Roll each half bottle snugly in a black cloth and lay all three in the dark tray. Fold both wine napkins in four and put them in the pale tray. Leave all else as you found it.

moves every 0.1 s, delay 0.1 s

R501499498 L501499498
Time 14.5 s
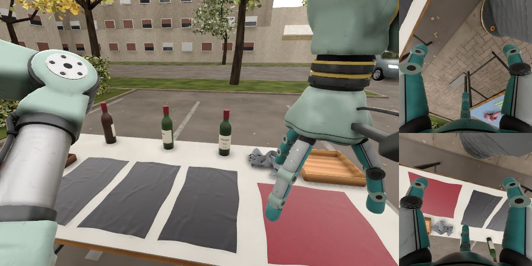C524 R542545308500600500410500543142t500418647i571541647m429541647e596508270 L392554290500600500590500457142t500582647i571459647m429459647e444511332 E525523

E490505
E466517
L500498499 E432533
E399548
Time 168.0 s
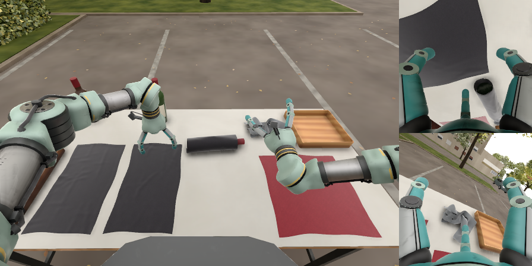C545 R566609380500500600600500500142t500418647i571541646m429541647e618567299 L461640381499600502481497598125t500572646i561465647m440465646e423564323 E500545

L532485501504502500500t500497500
L534486502505503500500t500498501i497502501m503502501
L535487502505503501500t500495501i492505502m508505502
L535490502505503501500t500499500i500500499m499500500
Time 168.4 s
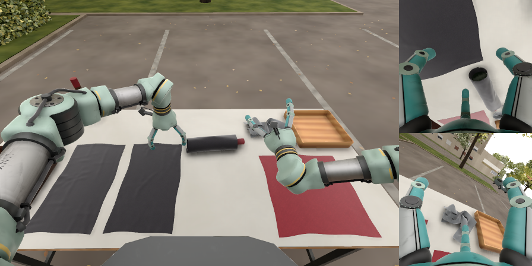C545 R566609380500500600600500500142t500418647i571541646m429541647e618567299 L473635382499600508484492598120t500570647i559466647m442466647e429561325 E500545

L535493502505502501500i502499499m498498499
L535497502504502500500t500501499m496497499
L535498502503502500500
L535499501503502500500
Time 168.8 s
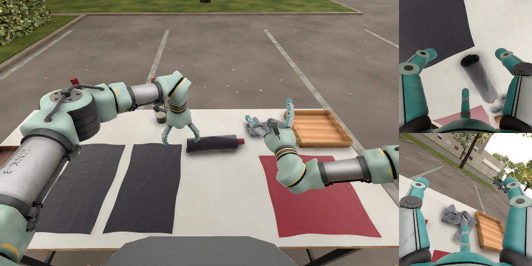C545 R566609380500500600600500500142t500418647i571541646m429541647e618567299 L486633383498599513487487598120t500569647i559466647m441466647e439561326 E500545

L535500501
L535500501503501500500
L536501502503501500500
L536501502503502501500
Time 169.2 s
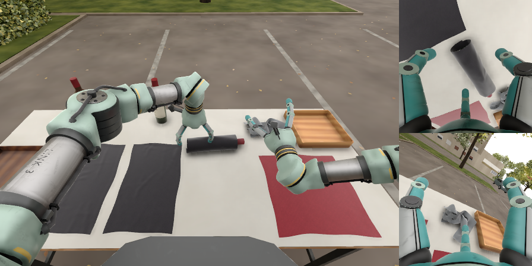C545 R566609380500500600600500500142t500418647i571541646m429541647e618567299 L499634384498599516488484598120t500569647i559466647m441466647e452562326 E500545

L535502501503502501500
L530501501503501500500
L524501500503501500500
L518501500
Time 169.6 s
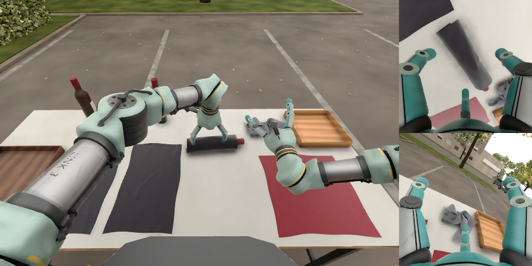C545 R565609380500500600600500500142t500418647i571541646m429541647e618567299 L512635386498598519490481598120t500569647i559466647m441466647e465564324 E500545

L512501499
L506500498
hold
hold
